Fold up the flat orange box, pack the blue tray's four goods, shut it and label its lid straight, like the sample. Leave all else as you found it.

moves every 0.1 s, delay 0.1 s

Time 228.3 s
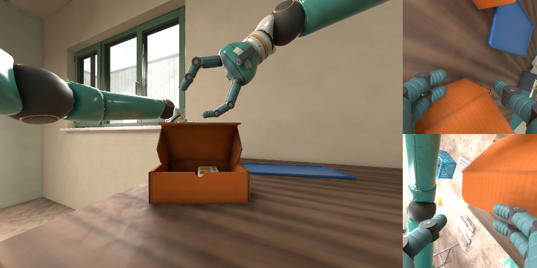C500 R498478320423564507564576512059t500461645i512538646m488538647e605430276 L507515370571571503571429500060t500539645i512462646m488462646e430480303 E500500

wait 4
R500500500
hold
hold
R500504499 L502500496
R500508497 L504500492
R500510496 L505500490
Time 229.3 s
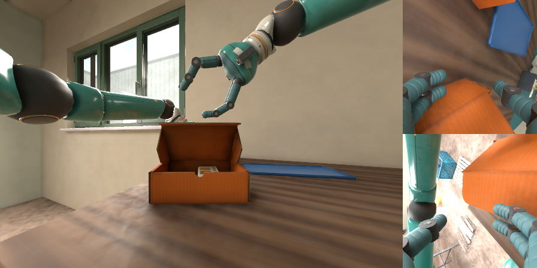C500 R498478320423563508564576512059t500461645i512538646m488538647e605430276 L507515370571571503571429500060t500539645i512462646m488462646e429480303 E500500

R500510496 L505500491
R500514496498502500500 L502500495
R500520495494505501500
R500524496492506503500
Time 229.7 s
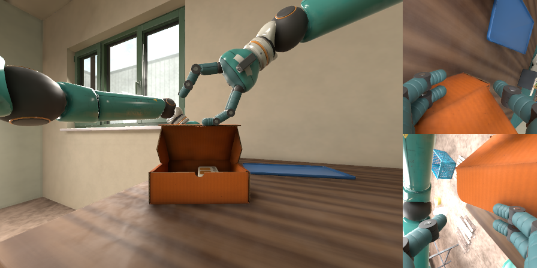C500 R498483318423563508564576510059t500461645i512537646m488538647e606431277 L509515366570571503571430500060t500539645i512462646m488462646e427481303 E500500

R501525499491506504500 L501500500
R501523503491506505500
R501521507491507506500i500503501
R500518512490507505500
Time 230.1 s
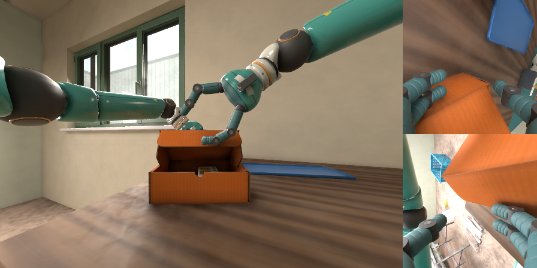C500 R498493318420560507560580494058t500461645i512536646m488538647e607436279 L509515366571571503571429500060t500539645i512462646m488462647e427481303 E500500

R500515515490506503500i500504501
R500511514492505502500 Lm500501500
R500507513493505501500e494503506
R500506509494505500500i500505500
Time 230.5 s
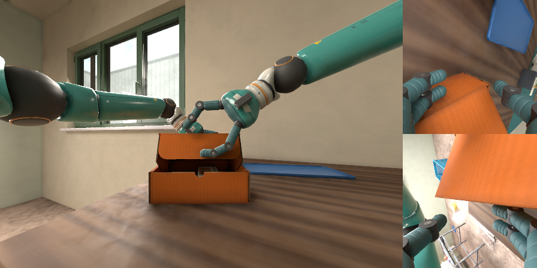C500 R498499323418557506554581478058t500461645i512536647m488538647e607443282 L510515366571571503571429500060t500539645i512462646m488462646e427481303 E500500

R499507504496504498500i500506500
R496510502496505492500
R494511501496506485500
R493511500497506482500
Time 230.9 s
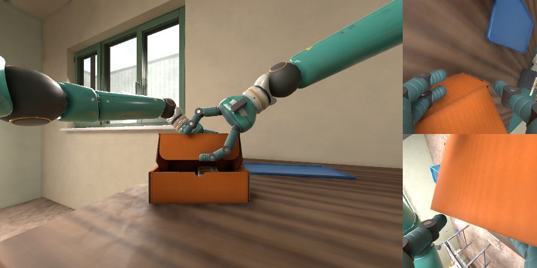C500 R497502325421561507556576467060t500461645i512538646m488538647e602439284 L510515366570571503571429500060t500539645i512462646m488462647e427481303 E500500

R494512502497507481500
R495512503497507481500i500498500
R494509502498506481500i500497500e455472499
R495506501499505483500e462481499
